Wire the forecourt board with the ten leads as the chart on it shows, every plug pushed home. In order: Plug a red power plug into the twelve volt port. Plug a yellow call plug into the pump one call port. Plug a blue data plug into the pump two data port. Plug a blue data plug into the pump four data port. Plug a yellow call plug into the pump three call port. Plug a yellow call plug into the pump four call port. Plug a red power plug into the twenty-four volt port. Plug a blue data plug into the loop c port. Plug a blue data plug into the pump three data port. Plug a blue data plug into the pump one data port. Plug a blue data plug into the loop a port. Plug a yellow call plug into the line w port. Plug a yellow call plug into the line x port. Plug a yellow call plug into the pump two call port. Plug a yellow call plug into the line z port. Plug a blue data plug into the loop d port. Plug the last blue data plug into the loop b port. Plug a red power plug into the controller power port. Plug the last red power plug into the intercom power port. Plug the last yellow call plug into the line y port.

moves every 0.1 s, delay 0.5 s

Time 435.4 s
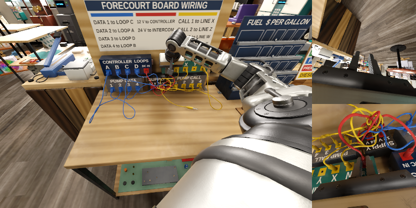C544 R517578397497584554400501493012e577550330 L370562256459576550423500436027e390535159 E460543

R500501510
R500501507
R500501505502500501500
R500500503
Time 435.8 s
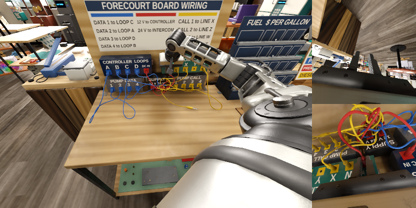C544 R517578398497584554400501493013e576550330 L370562256459576550423500436027e390535159 E460543

R500500502
hold
R500500502500500500500
hold
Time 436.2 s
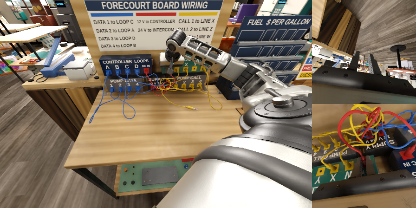C544 R517578398496584554400501492012e577550329 L370562256459576550423500436027e390535158 E460543

hold
R500500502501500500513
hold
hold
hold
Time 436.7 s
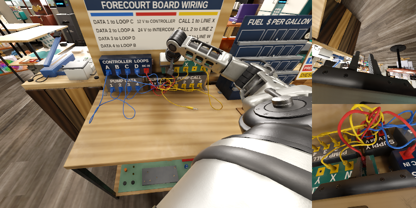C544 R517578397496584555400500492012e578549329 L370562256459576550423500436027e390535158 E460543

hold
R501496497499501500500
R503490493498501500500
R508482486497504500500
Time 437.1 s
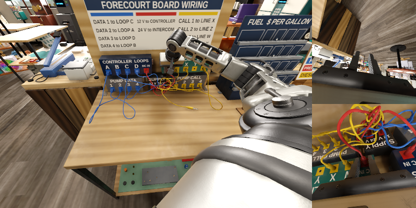C544 R517577398496583555400500492026e578549329 L370562256459576550423500436027e390535158 E460543

R513477480495508500500
R520479478494513500500
R526484478494516500500
R528487479494518501500
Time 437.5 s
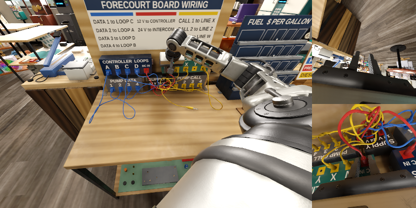C544 R517576397496584554400500493025e578549329 L370562256459576550423500436027e390535158 E460543

R527490480495519501500
R524494482495519501500
R522499485495518501500
R519504487496518501500
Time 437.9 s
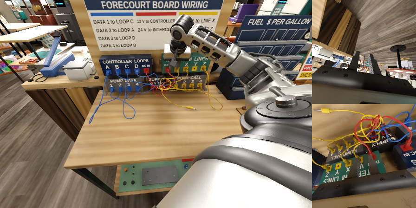C544 R524568388504588548400500508025e580546328 L370562256459576550423500436027e390535158 E460543

R516508489497519502500
R514511491497519502500
R514512491497519501500
R514512491498519501500
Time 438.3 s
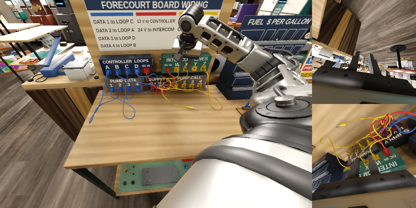C544 R536564380514591539406500535025e585542325 L370562256459576550423500436027e390535158 E460543

R514512491498519502500
R514512491498519502500
R513512491498519502500
R513512491498519503500
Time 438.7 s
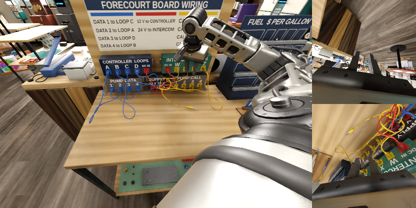C544 R542567376521593531418500557025e588540323 L370562256459576550423500436027e390535158 E460543

R513512491499519503500
R513512491499518503500
R513512491499518503500
R513512491499519502500
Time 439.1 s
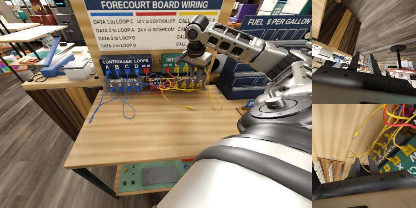C544 R548572372526594521438500578025e591537321 L370562256459576550423500436027e390535158 E460543

R512514491499519502500
R509518493499519503500e505494494
R507522495500519503500e503497496
R502528497500519503500e500504501
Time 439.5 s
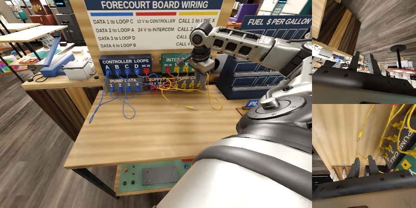C544 R554578367527596510466500594025e595532317 L370562256459576550423500436027e390535158 E460543

R498534497500518502500
R494536499500516502500
R492535500500514502500
R491530501501510501500
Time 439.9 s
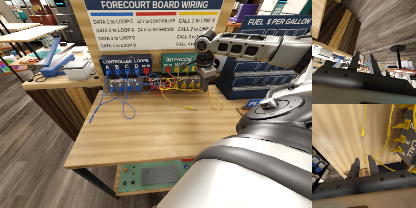C544 R559585364525597501494500600025e598527314 L370562256459576550423500436027e390535158 E460543

R492525502501507500500
R494517502500504500500
R496510501
R498505500
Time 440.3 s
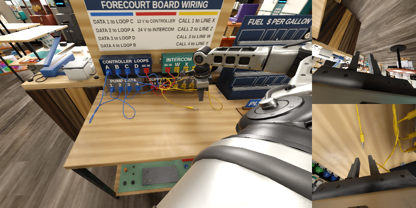C544 R558600363521598495520500598025e597530315 L370562256459576550423500436027e390535158 E460543

hold
hold
hold
hold
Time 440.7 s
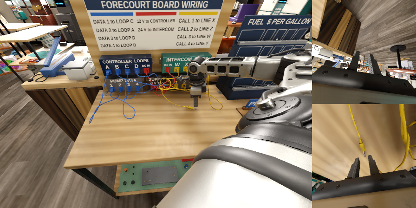C544 R555609364520598494530500596025e594537318 L370562256459576550423500436027e390535158 E460543

R499500501
R498502501500501500500
R495506503
R492510504
R491512505
R491513504
R493512503
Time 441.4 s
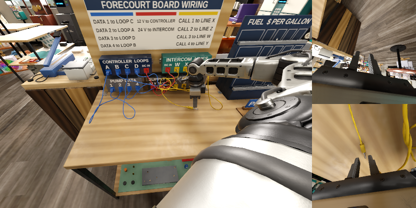C544 R554610364520598494529500596025e593538319 L370562256459576550423500436027e390535158 E460543

R496509502
R498505501
R500502500
R500501500
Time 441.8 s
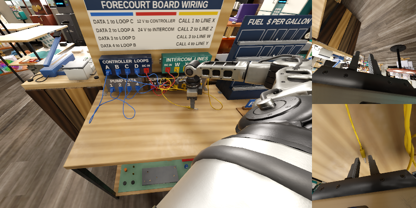C544 R551614365520598493530500595025e591542320 L370562256459576550423500436027e390535158 E460543

hold
R500500500500500500475
hold
hold
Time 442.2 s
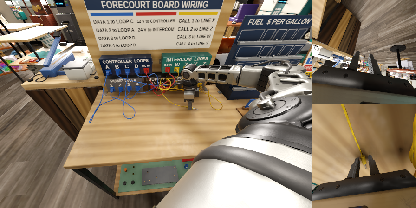C544 R549618366520598493530500595025e589545322 L370562256459576550423500436027e390535158 E460543

hold
hold
hold
R503496500
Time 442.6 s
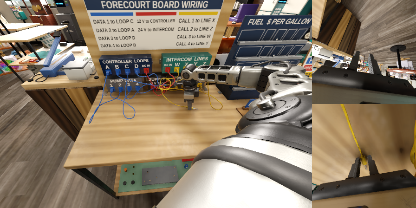C544 R549618366520598494530500595013e589546322 L370562256459576550423500436027e390535158 E460543

R506491500500499500500
R511483501500497500500
R513476501500495501500
R512467503500490501500
R509461505500485500500
R505464506500482500500
R502471506500481500500
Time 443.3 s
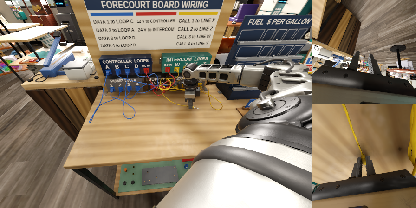C544 R551616366520598494530500596013e590544321 L370562256459576550423500436027e390535158 E460543

R501478507500481500500
R500484507500481500500
R499488508500481500500
R499490508500481499500
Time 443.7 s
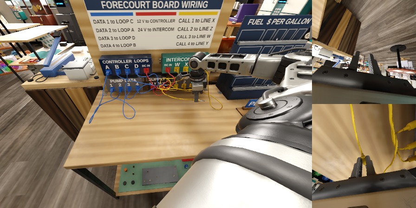C544 R555605367520598496519500598013e594536318 L370562256459576550423500436027e390535158 E460543

R499490508500481499500
R499490507500481500500
R499490507500481500500
R499490508500481500500
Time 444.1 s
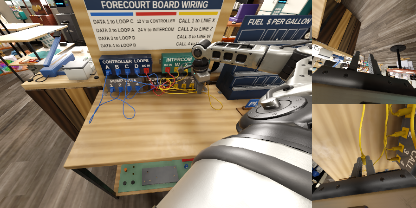C544 R556593370520598503486500599013e595533317 L370562256459576550423500436027e390535158 E460543

R499491508500481500500
R499491507500481500500
R499490507500481500500
R498490508500481500500
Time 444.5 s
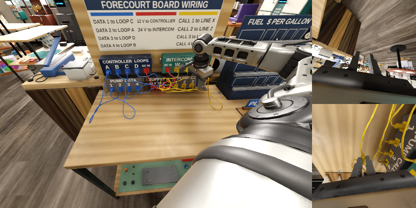C544 R556588374519598508458500591013e595532317 L370562256459576550423500436027e390535158 E460543

R498491508500481500500
R498492508500481500500
R499493509500481500500
R498494509500481500500
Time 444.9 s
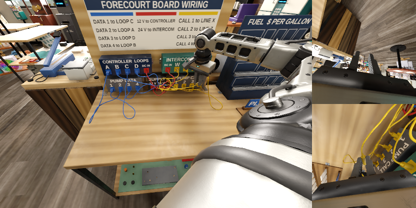C544 R555584377515598513434500575013e595532316 L370562256459576550423500436027e390535158 E460543

R498494509500481500500
R498494509500481500500
R498494509500481500500
R498495509500481500500
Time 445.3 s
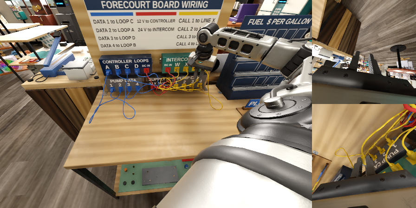C544 R554580381511598517415500553013e595531316 L370562256459576550423500436027e390535158 E460543

R498495509500482500500
R498495508500483500500
R499496506500487500500
R500497504501492500500
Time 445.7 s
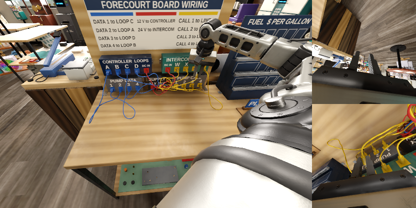C544 R554578384506598519405500530013e595533317 L370562256459576550423500436027e390535158 E460543

R500499502501496499500
R500500500
hold
hold
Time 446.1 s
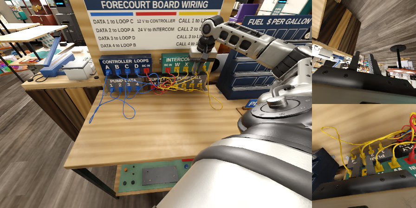C544 R553575388500598520400500500013e593535319 L370562256459576550423500436027e390535158 E460543

hold
hold
R501500500
R502500501
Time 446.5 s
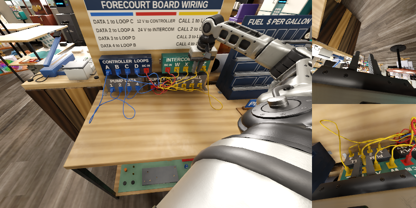C544 R552575390499598521400500492013e593535319 L370562256459576550423500436027e390535158 E460543

R503501502
R505502502499500500500
R507503503
R507503503
R506503503
R506502503
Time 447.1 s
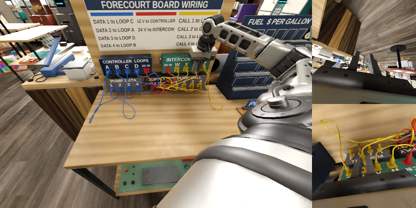C544 R553575390499598521400500492013e593535319 L370562256459576550423500436027e390535158 E460543

R505501502
R503501501
hold
R500500500500500500500
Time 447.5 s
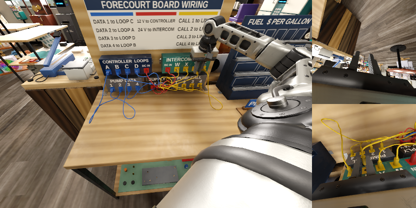C544 R555576391499598520400500492013e593535319 L370562256459576550423500436027e390535158 E460543

R500499500
hold
hold
hold
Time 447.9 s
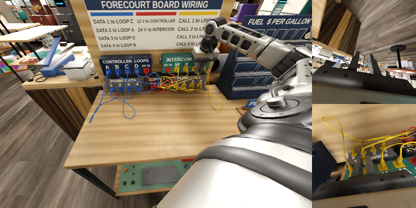C544 R557577392499598520400500492013e593535319 L370562256459576550423500436027e390535158 E460543

hold
R501500501
R500500502
R500500504
R500500504
R500500504
hold
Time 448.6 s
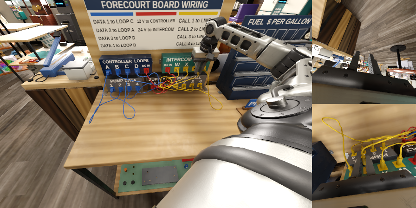C544 R557577392498598520400500493013e593535319 L370562256459576550423500436027e390535158 E460543

R501500502
hold
hold
hold
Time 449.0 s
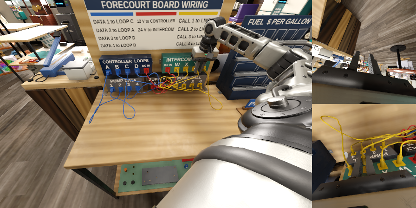C544 R557577393498598520400500492013e592536320 L370562256459576550423500436027e390535158 E460543

R501500501
R501500503
R501500507
R500500511
R500501514
R500501515502500500500
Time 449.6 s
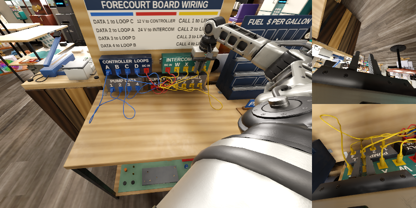C544 R557577394498598520400500492013e591537321 L370562256459576550423500436027e390535158 E460543

R500501515
R500501514
R500501511
R501501510
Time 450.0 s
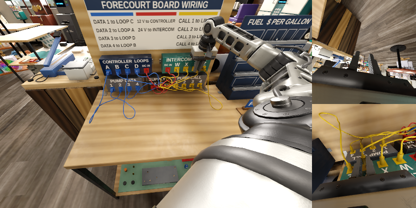C544 R556577396498598520400500492013e588540323 L370562256459576550423500436027e390535158 E460543

R501501511504501500500
R501501510
R501501509
R501501507503500500500
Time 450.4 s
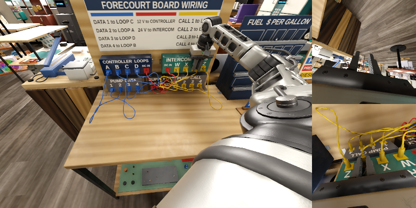C544 R556577401498598519400500492013e584542326 L370562256459576550423500436027e390535158 E460543

R501501506
R501501505
hold
R501500505502501500500
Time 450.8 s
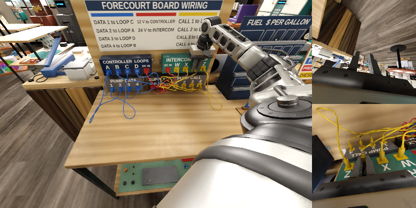C544 R556577401498598519400500492013e583542327 L370562256459576550423500436027e390535159 E460543

hold
hold
R501501504502500500513
hold
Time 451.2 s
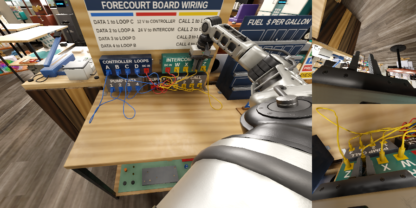C544 R556577400498598519400500492013e584542326 L370562256459576550423500436027e390535158 E460543

R500501502
hold
hold
R500499499
R500498498
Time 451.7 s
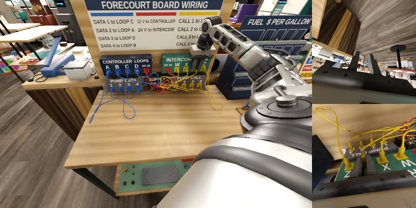C544 R556577401498598519400500492015e584542326 L370562256459576550423500436027e390535158 E460543

R500493493
R501487488
R502481481
R503478474
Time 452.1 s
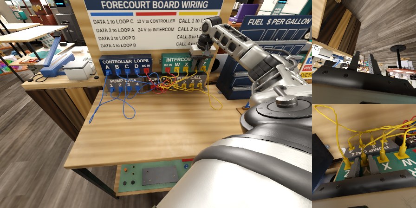C544 R556577401498598520400500492026e584542326 L370562256459576550423500436027e390535158 E460543

R505479466499500500500
R507482459
R508486453498500500500e528460462
R508489449
